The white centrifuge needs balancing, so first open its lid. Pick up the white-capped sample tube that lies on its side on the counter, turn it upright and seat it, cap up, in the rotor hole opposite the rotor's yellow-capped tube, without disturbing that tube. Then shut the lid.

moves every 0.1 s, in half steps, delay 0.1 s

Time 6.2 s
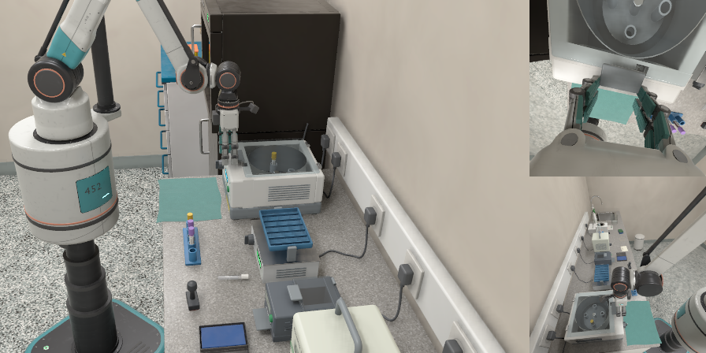C529 R479689619500600500518500402070e408540617

R497472501501500503500
R499460502
R499460502501500498500
R499474502
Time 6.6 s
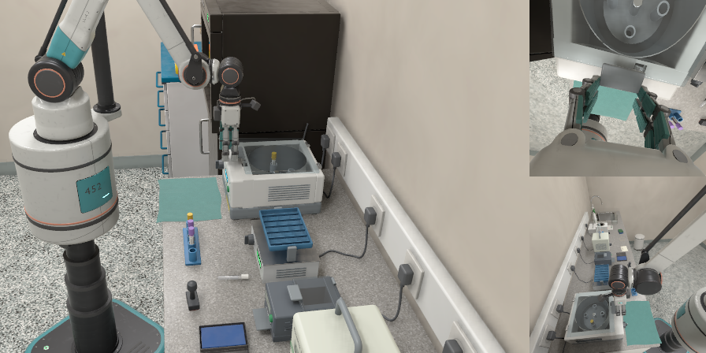C529 R479685619498600500518500402070e405539617

R497482501
hold
hold
R497496501500500500500
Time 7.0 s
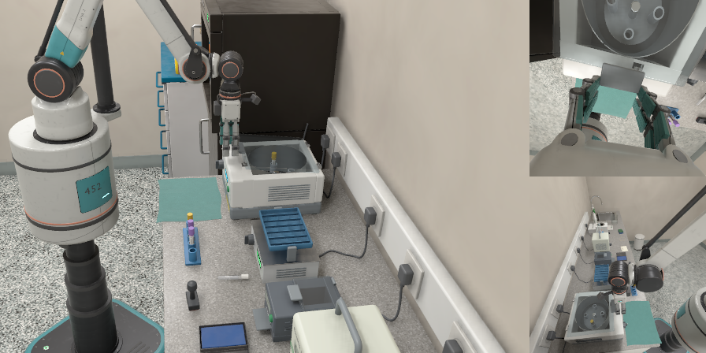C529 R479682619498600500518500402070e402537617

hold
R497492501
R501476503
R505456503499500502507
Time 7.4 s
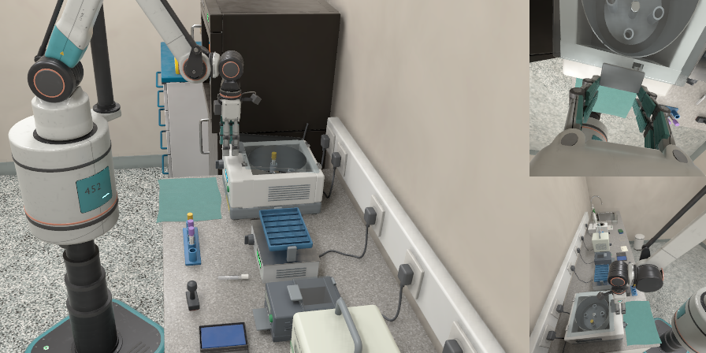C529 R479681619498600499518500402070e402537617

R516432504500500504500
R527414505499500506500
R536406508500498504500
R545408509500498504500
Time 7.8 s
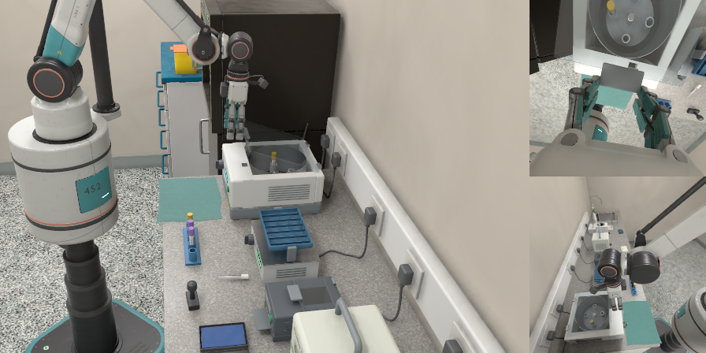C529 R484665620492600498518500402070e396534618

R553410511500498504500
R561416513500500504500
R568422512500500504500
R575428513502498505500
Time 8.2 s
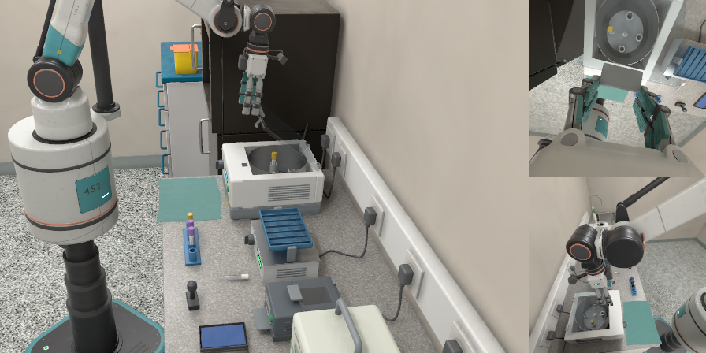C529 R496646622487599497518499402070e395534618

R578436515500498504500
R583444516500500504500
R589452517501500503500
R591460518501498503500
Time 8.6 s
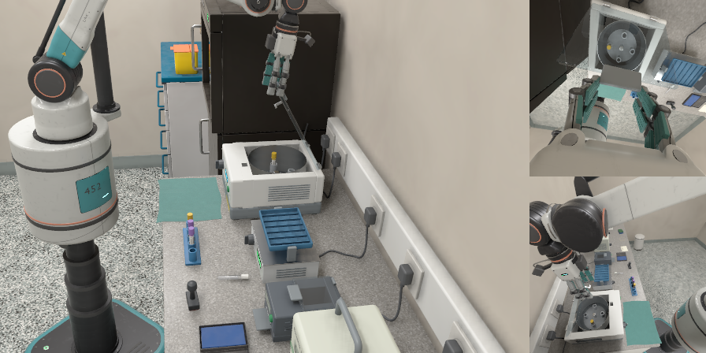C529 R514632625482598496518499402070e406539620

R591468518502498505500
R589476517502500505500
R578484515501500503500
R563490514501500503500
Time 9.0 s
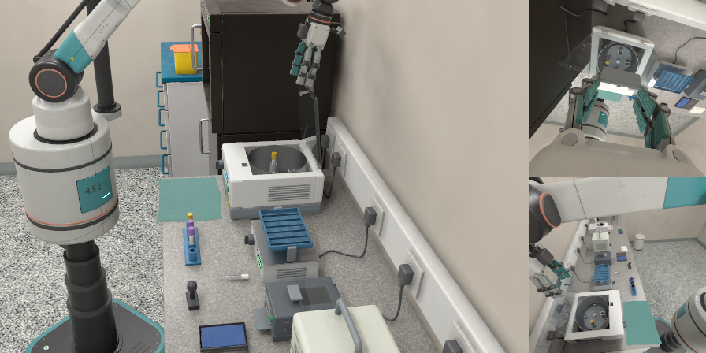C529 R535626629477597495518500402070e425553622

R543492510
R524494506
R507494504
R499494502
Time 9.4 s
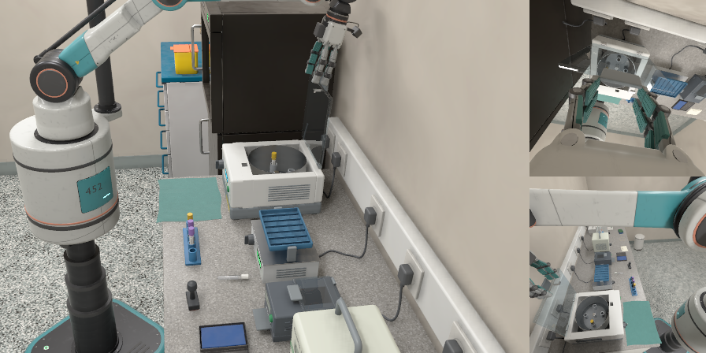C529 R544626631476597495518500402070e437566623

hold
hold
R497494501500500500516
hold
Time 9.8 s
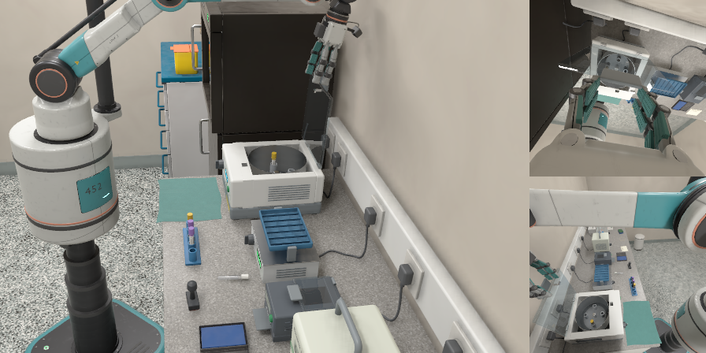C529 R544626631476597495518500402070e437567623

hold
hold
hold
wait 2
R496494500
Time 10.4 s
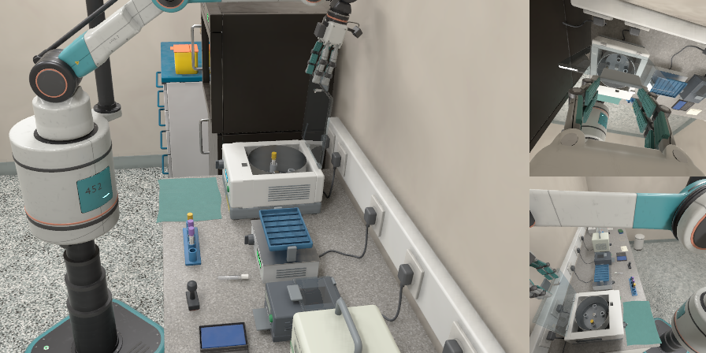C529 R544626631476597495518500402076e437567623

hold
hold
R486498492503500499500
R469498481504500497500
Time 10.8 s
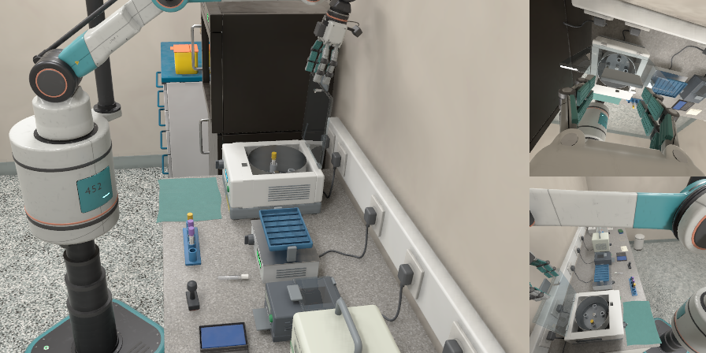C529 R544625631476597495518500402086e437567623

R452500462503502495500
R438504443504504493500
R436510426504504493500
R439516419503504495500
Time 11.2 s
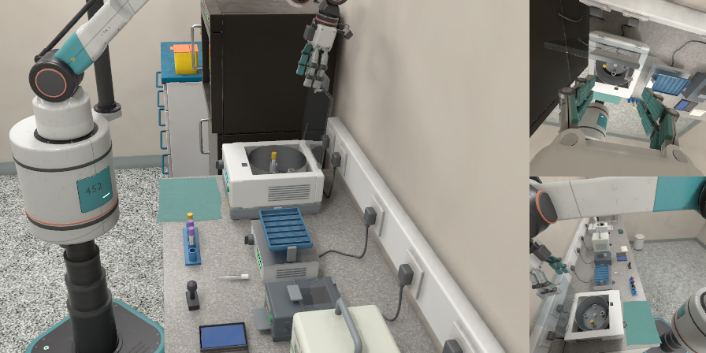C529 R535627623479598498516502401086e426554619

R448524417502504496500
R451530414500502496500
R454532413500502496500
R455534416500502496500
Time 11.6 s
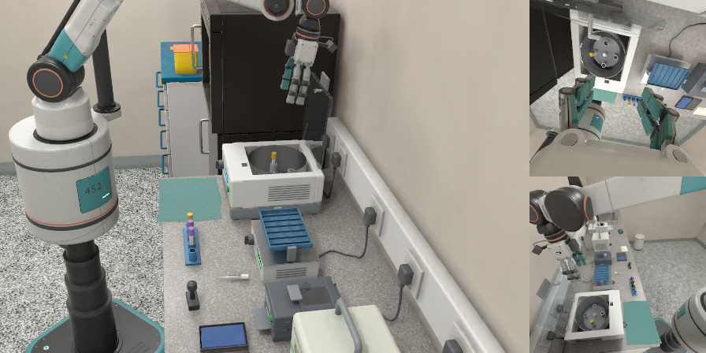C529 R524633605483599501514503401086e415545612

R456540417500502496500
R459544416
R463548418499502497460
R464552419500504496460
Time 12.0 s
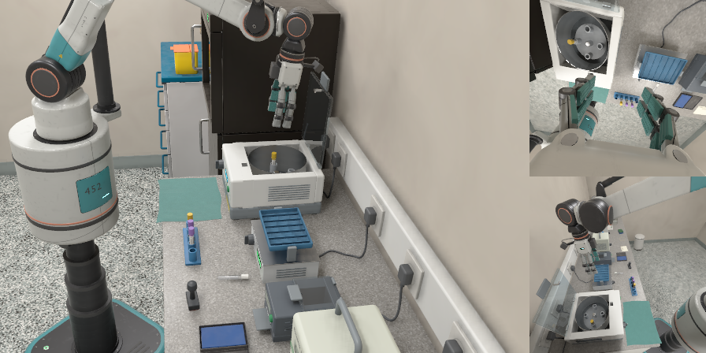C529 R515642586486599502513504401086e410542606

R464552421500502496460
R465554422499502497500
R467558423499502497464
R470560426499502497500
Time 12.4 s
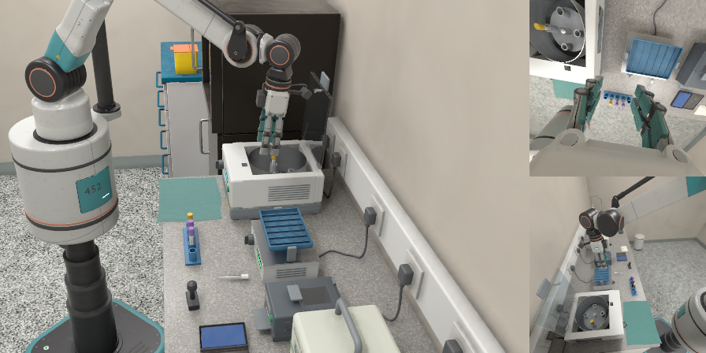C529 R508655568489599503511504401052e410543599

R470562426499502497500
R470564429497502496500
R472568430497502496500
R473570433499502497500
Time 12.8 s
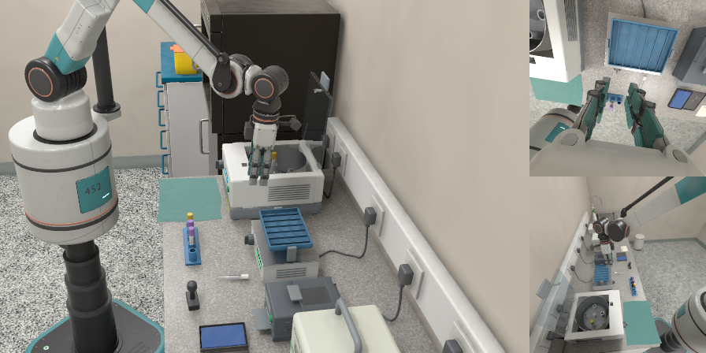C529 R502670551492600503509503400036e413548590

R475572434500502496500
R475574436498502495500
R475576441497502496500
R478580445497502496500
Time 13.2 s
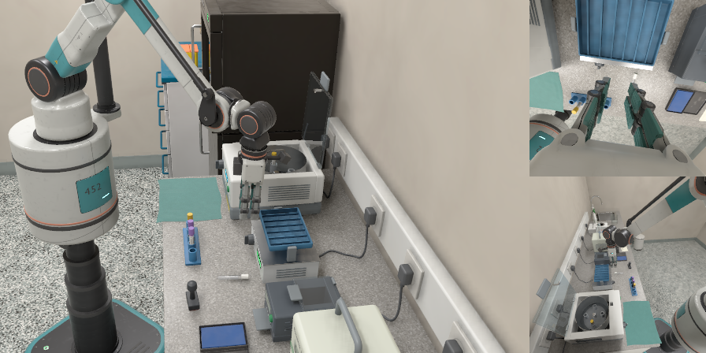C529 R497687536495600503508503400036e418555580

R481580451497502496500
R485578460497502496500
R488572473497504496500
R492562486497502496500
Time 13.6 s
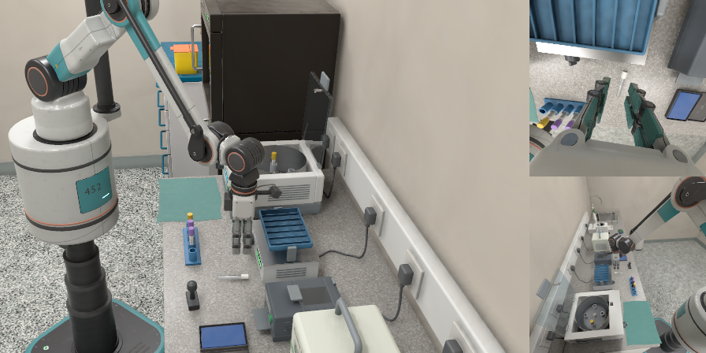C529 R493706525498600501506501400036e423566571

R497542494
R498524499
R497512501
R497504501
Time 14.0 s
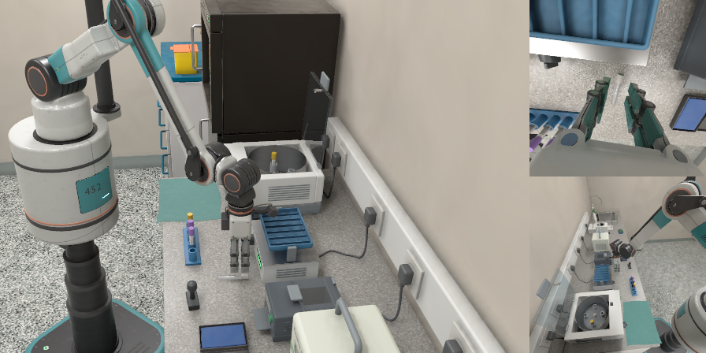C529 R492717523500600500506500400036e427573567

hold
hold
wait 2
R498508499
R498522499501502498500
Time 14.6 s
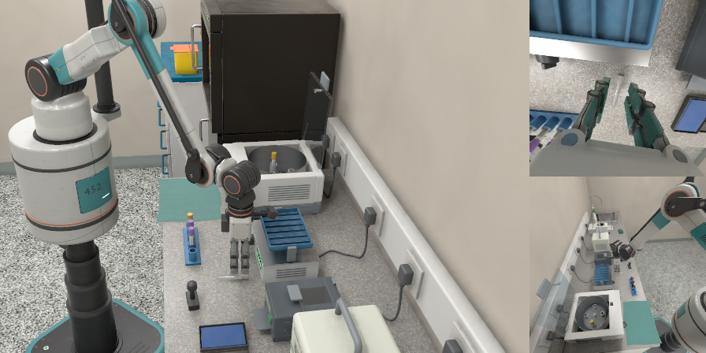C529 R492718523500600500506500400036e427574567

R499534497
R498538499
R498528499
R497514501498502499476
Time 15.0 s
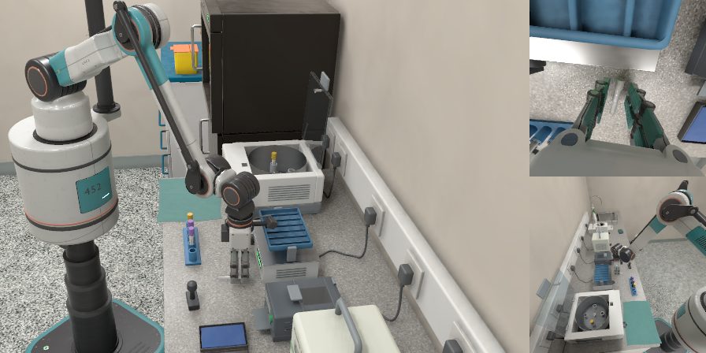C529 R493726523500600501505501400036e430579565

R496504500
R497500501500500500500
hold
hold
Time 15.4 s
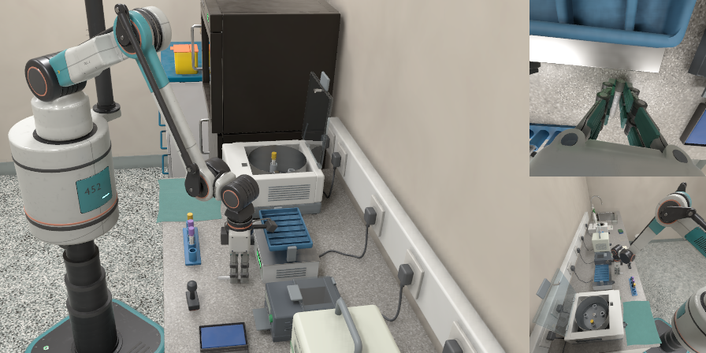C529 R492728523500600500504500400016e430581564

hold
R498498499500502500500
R497496496500516500500
R495494493500534500500
R491490491500552500500
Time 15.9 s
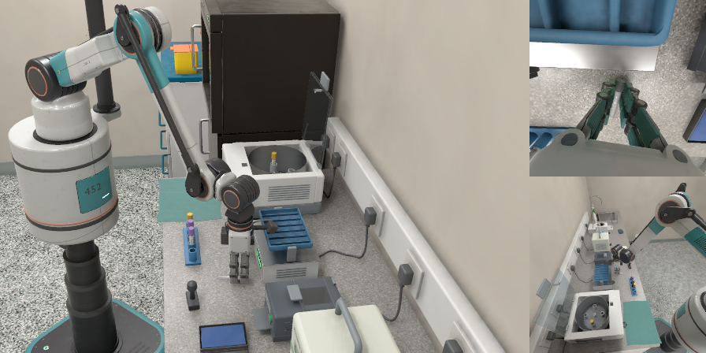C529 R492728522500600500495500400016e430581564

R491490488500568500500
R492494486500576500500
R493496485500576500500
R493496483500576500500
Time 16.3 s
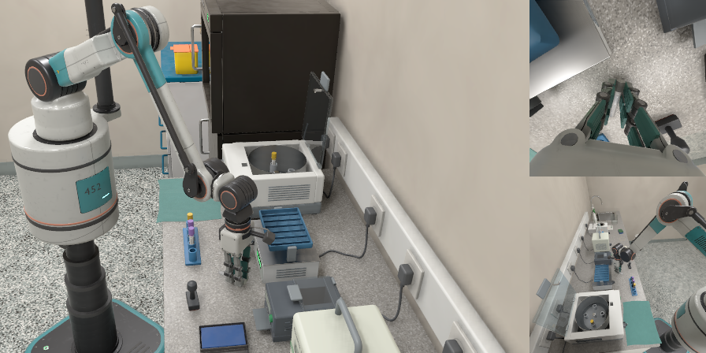C529 R491727519500600500445500416016e429580563

R496496482500578500500
R497498480500578500500
R497498480498578499500
R495498479498578499500
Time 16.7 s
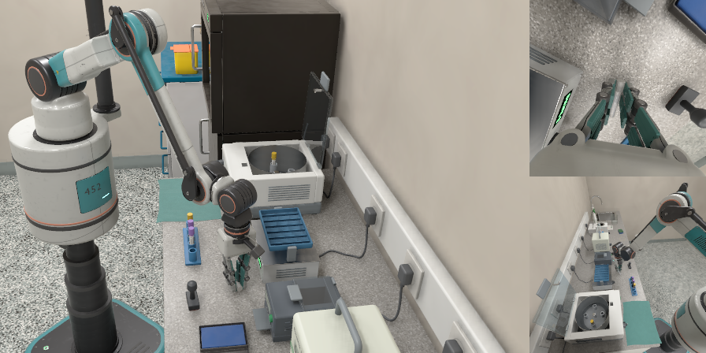C529 R491727515500600500408500462016e428581561

R496498477500578500500
R499500477500576500500
R499502477500572500500
R497504480498560499500
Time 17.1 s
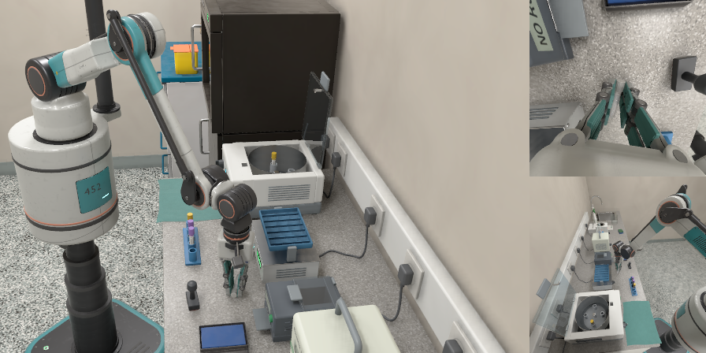C529 R491727510499600500402499520016e428583559

R496504486498544499513
R497500494500522500500
hold
hold
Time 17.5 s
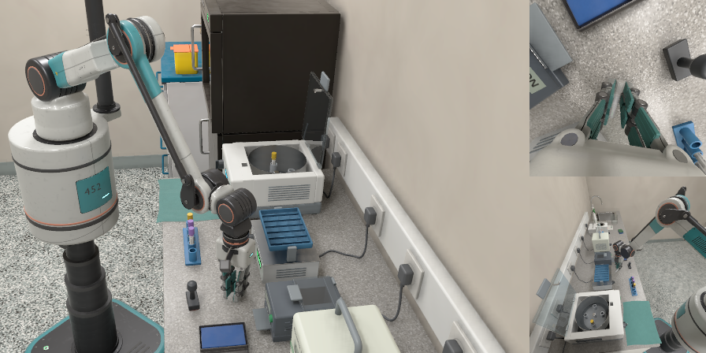C529 R490728507499600500411500546024e428585557

hold
hold
R499496502501500498500
R498492499511500492500
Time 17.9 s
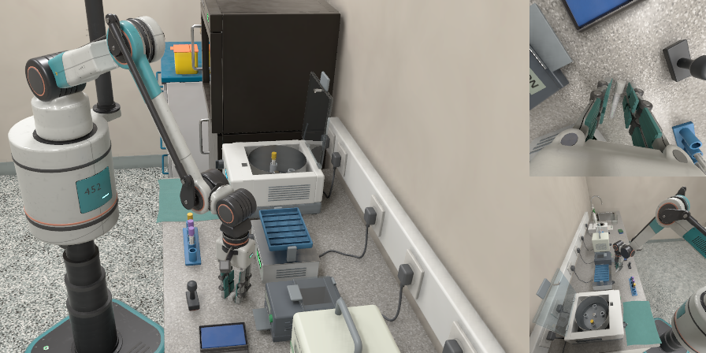C529 R490728507500600500411500546029e428585557

R496488498523500487500
R494488494535500482500
R495488493545500477500
R493488492551500473500
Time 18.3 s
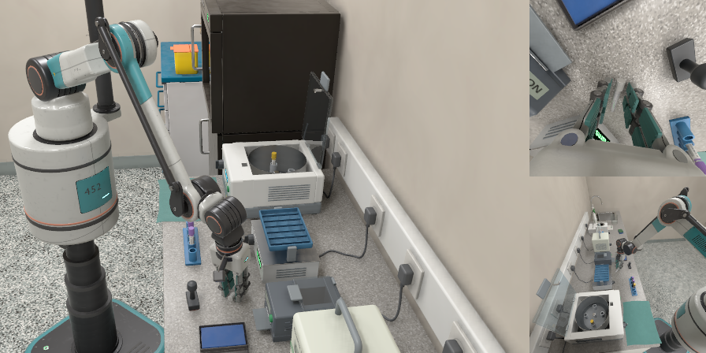C529 R490726507510597520411500546029e424586552

R493490492552500471500
R493494492552500471500
R494498490548500474500
R495500493539500478500
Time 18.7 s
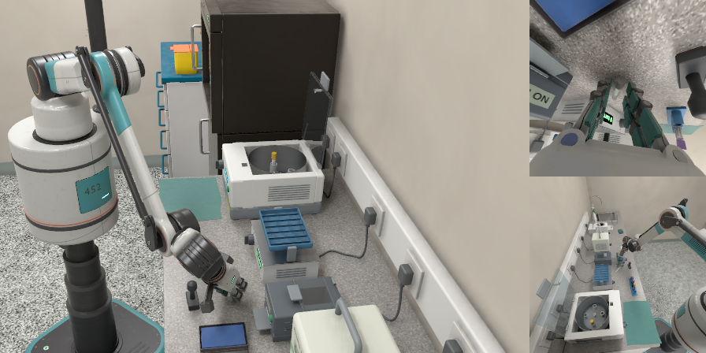C529 R489725505528579555411500546029e417598540

R495502497529500484500
R496500500516500491500
hold
hold
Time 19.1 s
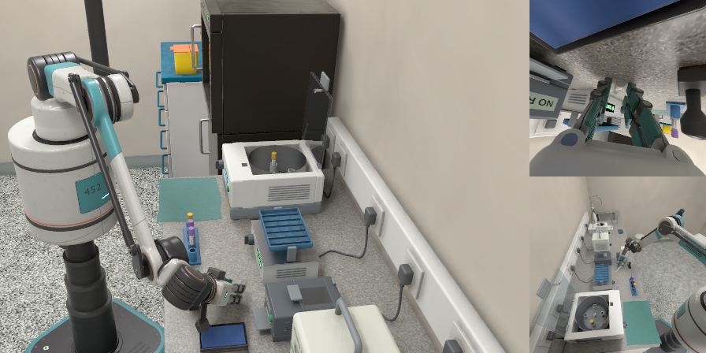C529 R488726503535564568411500546029e414611533

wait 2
R501498503500500500490
R499498502500500500490
R499498502500500500490
hold
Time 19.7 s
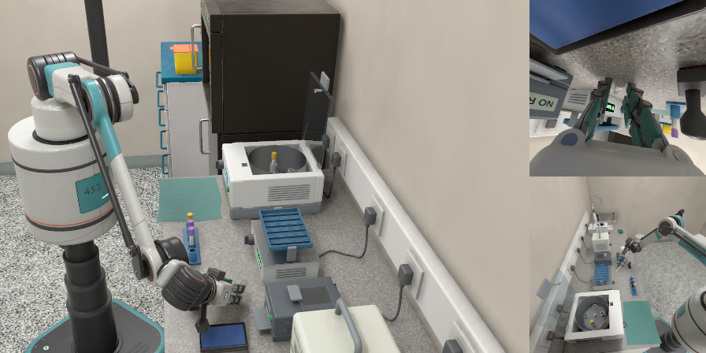C529 R488726503535564568411500546024e414612533

R498498504500500500492
hold
hold
hold
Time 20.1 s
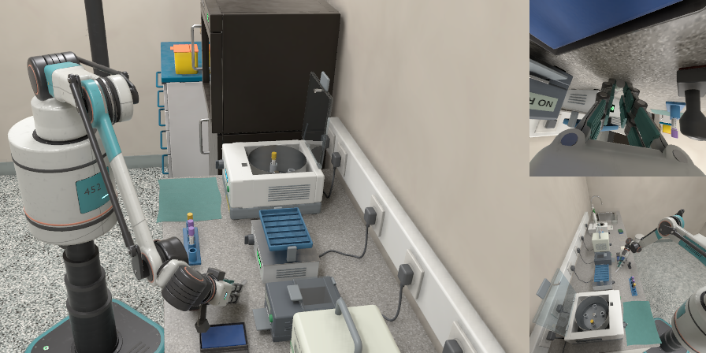C529 R488726504535564568411500546017e414612533

R501494503
R502476508499500502495
R502454517498498504500
R503432531493494508500
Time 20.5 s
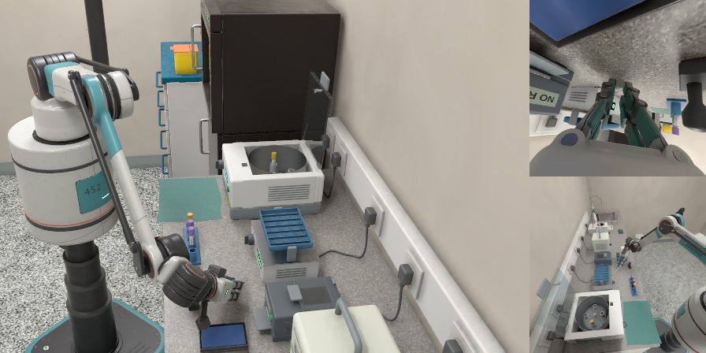C529 R489722504534565568411499546017e414610533

R507420545487490516500
R510418560478486527500
R511422568470482534500
R513428576467478532500
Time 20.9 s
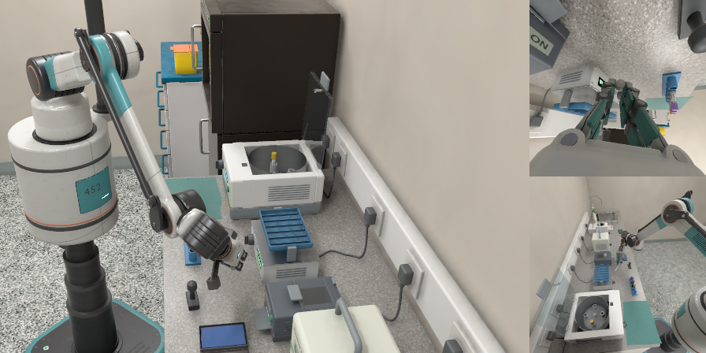C529 R490706515518577561408491539017e417590543

R516432579466480529500
R518436583466482525500
R519438586466482520500
R518444587465482515500
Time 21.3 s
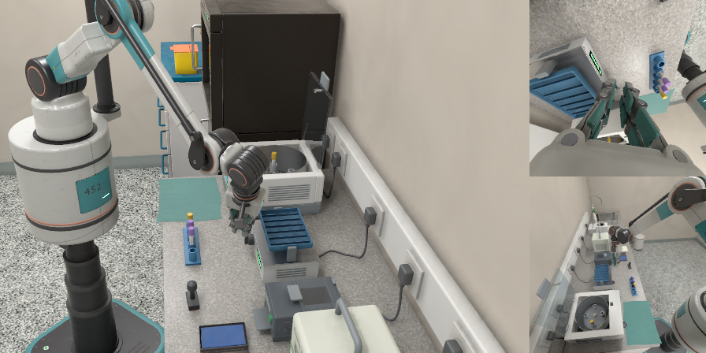C529 R494691533492592539406480528017e421570563

R520448588466484511500
R521450591467484510500
R523454592467484507500
R523458592466484504500
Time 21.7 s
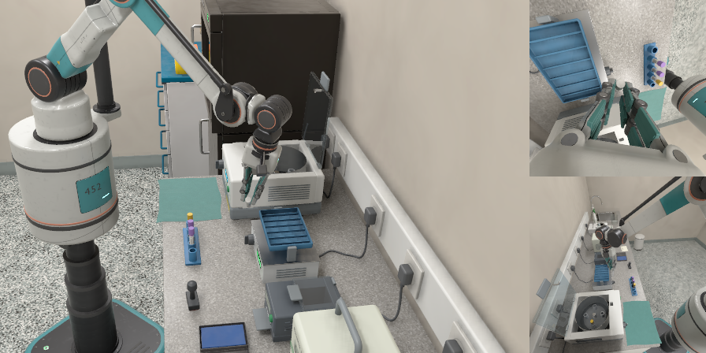C529 R499680553480597511405478522017e421557584

R523460592467484502500
R524464593468482501500
R525468596467482498500
R525472596466482495500
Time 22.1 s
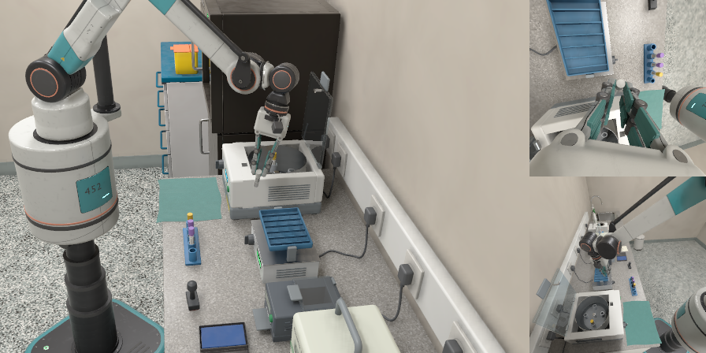C529 R505672574480596482403482514017e420550602

R525476596465480492500
R527482597465480490500
R529488598465478485500
R530498596467478484500
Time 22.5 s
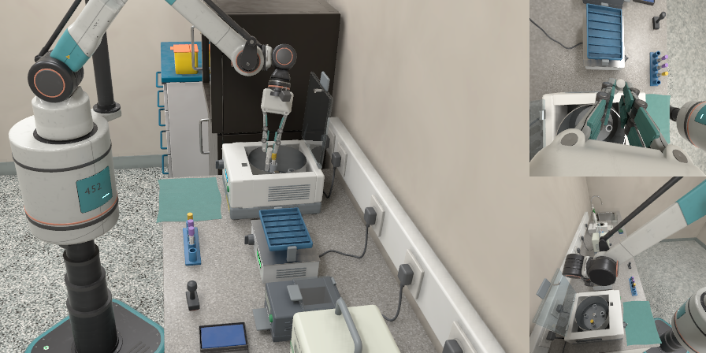C529 R512668596491588454400491503017e419548618

R529510593471482486500
R524528581482488490500
R517546564493494496500
R509552537498498499500
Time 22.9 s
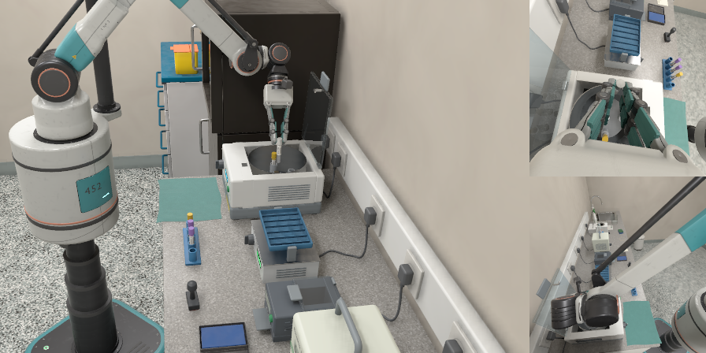C529 R518673616505578438400500491017e423553632

R502550517
R497536505
R497520501
R496508500
